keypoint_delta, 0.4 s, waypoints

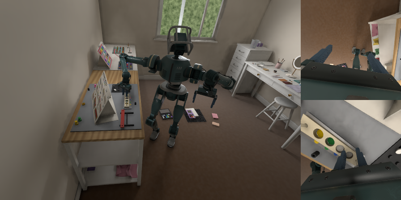R -193 840 1229, -8 100 -4, -85 -5 52, 30. L 396 588 810, 0 100 0, -92 0 40, 110. Base. Camera 906, 4 59 81, 100 -7 0

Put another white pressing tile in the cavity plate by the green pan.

R456503593444494473467488510 L500500500 B500500500
